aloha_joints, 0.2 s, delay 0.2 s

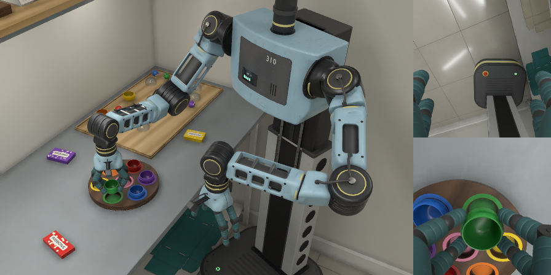R joints 29 13 -18 81 21 -105 43, 519 -215 73, 0 0 -100, 89 -46 0, 32, tips 19 -24 130, 19 24 131, -19 24 130, -19 -24 131. L joints 56 45 -72 114 -114 93 -26, 411 151 135, 0 0 -100, 0 -100 0, 112, tips 19 66 131, 19 -66 131, -19 -66 131, -19 66 131. Torso joints 776. Base. Camera 986 787 1051, -52 -61 -59, -77 64 2
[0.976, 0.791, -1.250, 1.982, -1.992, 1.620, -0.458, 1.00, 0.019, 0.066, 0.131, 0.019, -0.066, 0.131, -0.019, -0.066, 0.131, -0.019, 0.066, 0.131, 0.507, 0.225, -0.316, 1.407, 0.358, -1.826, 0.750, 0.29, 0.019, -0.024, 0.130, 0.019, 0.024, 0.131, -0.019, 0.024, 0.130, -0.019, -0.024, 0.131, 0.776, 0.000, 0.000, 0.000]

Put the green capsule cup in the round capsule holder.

[0.976, 0.792, -1.250, 1.982, -1.992, 1.620, -0.458, 1.00, 0.019, 0.066, 0.131, 0.019, -0.066, 0.131, -0.019, -0.066, 0.131, -0.019, 0.066, 0.131, 0.488, 0.215, -0.328, 1.329, 0.343, -1.732, 0.736, 0.16, 0.019, -0.020, 0.129, 0.019, 0.017, 0.129, -0.019, 0.018, 0.129, -0.019, -0.018, 0.129, 0.776, 0.000, 0.000, 0.000]
